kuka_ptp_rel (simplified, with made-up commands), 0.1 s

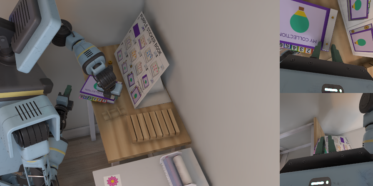R joints 16 12 -54 119 -31 -15 125, 341 108 889, 67 74 3, 5 -8 100, 12. L joints 109 1 -103 83 -111 88 125, 510 -16 860, 27 22 -94, 64 -77 0, 32. Torso joints 431. Base. Camera -68 -1040 2154, 40 55 -73, 83 -55 4

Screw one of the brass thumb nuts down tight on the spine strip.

L: PTP_REL {A1 0.53, A2 0.32, A3 0.41, A4 0.65, A5 0.40, A6 0.52, A7 0.05}
